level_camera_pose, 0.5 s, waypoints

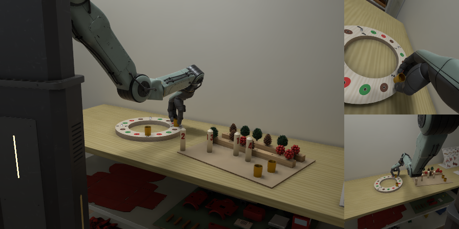R 27 450 1556, 0 100 0, -43 0 91, 32, tips 20 30 149, 31 82 150, 8 82 150, -13 48 79. Base. Camera 506, 0 26 96, 100 -1 0
R507612639500600500457500591032t500500500i500500500m500500500r500500500 B500500500

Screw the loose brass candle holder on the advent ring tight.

R507612639500600500426500567024t500505500i500493500m500495500
